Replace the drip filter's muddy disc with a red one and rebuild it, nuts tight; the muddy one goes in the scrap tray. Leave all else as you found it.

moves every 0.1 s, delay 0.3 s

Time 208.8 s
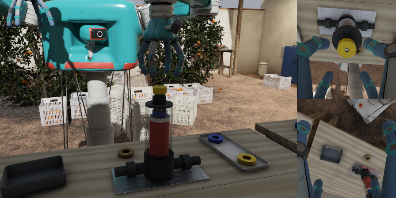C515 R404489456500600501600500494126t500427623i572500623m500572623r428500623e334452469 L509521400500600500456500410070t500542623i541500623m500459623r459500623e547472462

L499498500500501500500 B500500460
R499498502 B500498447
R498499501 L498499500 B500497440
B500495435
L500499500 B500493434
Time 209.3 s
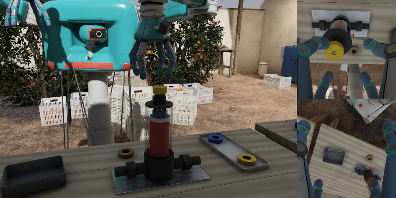C515 R400489459500600500599500488126t500427623i572500623m500572623r428500623e330452475 L500521396500600500450500413070t500542623i542500623m500459623r458500623e542472454

B500490441
B500488448
B501486458
B502484472
L500499500 B502482490
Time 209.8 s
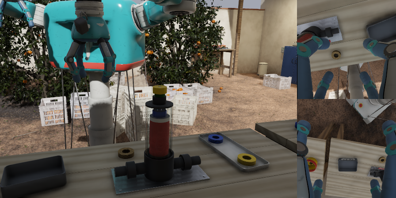C515 R383489469500600500594500465126t500427623i572500623m500572623r428500623e320452502 L466521384500600500431500427070t500542623i542500623m500459623r458500623e521472431

hold
R503498502 L503498502
hold
L500499501
hold
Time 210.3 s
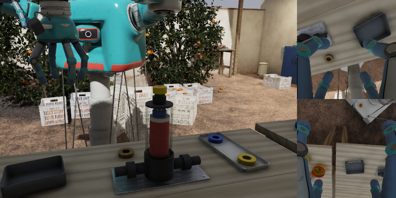C515 R378489473500600501590500457126t500427623i572500623m500572623r428500623e317452512 L453521381500600500425500434070t500542623i542500623m500459623r458500623e512472424

L501498501
R501498502
hold
hold
L504501507500494500500t500504500i504500500m500496500r496500500 B500500500
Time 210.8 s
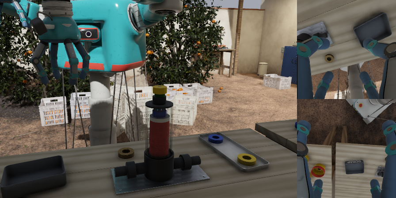C515 R378489473500600501590500457126t500427623i572500623m500572623r428500623e318452511 L453521381500600500425500434070t500542623i542500623m500459623r458500623e512472424

L509504517499488500500t500513500i513500500m500487500r487500500
L514514528499483500500t500517500i517500500m500483500r483500500
L519526534500479500500
L519535537500476500500
L518538538500474500500
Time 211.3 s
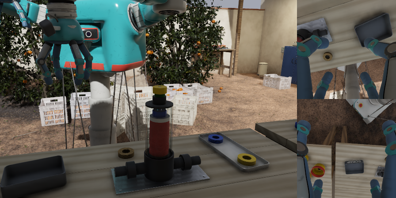C515 R378489473500600501590500457126t500427623i572500623m500572623r428500623e318452511 L455522385500600500431500427077t500545623i545500623m500455624r455500623e516472425

L518539539500472500500i501500500
L519540539500471500500
L521541538500471500500e523510512
L522540536500473500500
L522541535501475500500
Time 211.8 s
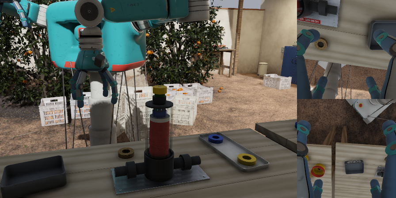C515 R378489473500600501590500457126t500427623i572500623m500572623r428500623e318452511 L464539402500600499466499406104t500559623i559500623m500442624r442500623e533479430

L522543534501477500500
L520541527501482500500
L516538520501486500500
L510531513500491500500
R500499501 L505521507500496500500
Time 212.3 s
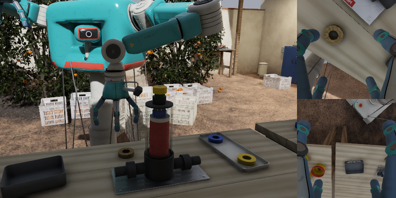C515 R378489473500600501590500457126t500427623i572500623m500572623r428500623e318452511 L477565424500600499520499402104t500559623i559500623m500441624r441500623e544487437

L502510502
hold
hold
L500498501
L500500501t500495500i496500500m500503500r504500500
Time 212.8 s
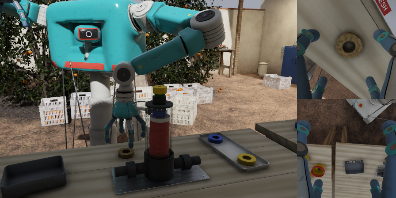C515 R378489473500600501590500457126t500427623i572500623m500572623r428500623e318452511 L482580431500600500534500406104t500559623i559500623m500441624r441500623e546494440

L500508500t500487500i488500500m500511500r512500500
L500517499500499500500
L500521498i488500500m500511500r512500500
L500521499t500496500i488500500m500511500r512500500
L500515499t500497500i488500500m500511500r512500500
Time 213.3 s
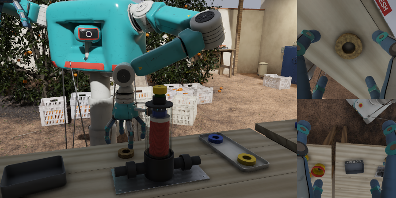C515 R378489473500600501590500457126t500427623i572500623m500572623r428500623e318452511 L482581430500600500534500406101t500557623i557500623m500442624r443500623e546495440

L500509500t500496500i488500500m500512500r512500500
L501504500t500494500i488500500m500512500r512500500
Lt500489500i495500500m500511500r505500500
Lt500488500i494500500m500506500r505500500
Lt500494500i498500500r502500500
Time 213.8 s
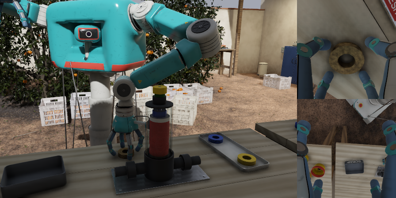C515 R378489473500600501590500457126t500427623i572500623m500572623r428500623e318452511 L482592429500600500535500406073t500545623i539500623m500459624r461500623e543501440

Lt500494498i485500495m500514495r515500495
Lt500485494i470500486m500529486r530500486
L500497501t500476489i461500477m500538477r539500477
L500491501t500475488i460500476m500538477r540500476
L498485499500498500500t500474487i459500474m500538475r541500474
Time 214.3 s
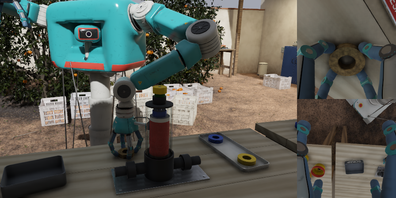C515 R378489473500600501590500457126t500427623i572500623m500572623r428500623e318452511 L482592429500600500535500406051t500533623i532500624m500469624r468500624e543502440

L490481492500493500500i458500473m500539475
L479480484500486500500m500539474r541500473
L467481474500477499500t500474487i458500472m500540474r542500473
L458482467500471499500
L453480465500467500500
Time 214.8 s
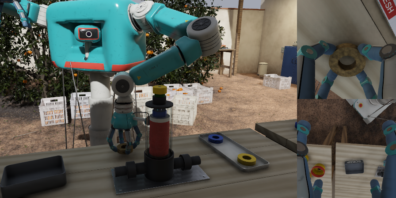C515 R378489473500600501590500457126t500427623i572500623m500572623r428500623e318452511 L480587428500600500539500408046t500531622i530500622m500472622r471500622e543499439

L452479465500467500500
L455481466500472500500
L458484469499477500500
L468490478499486500500
L478494487500493500500
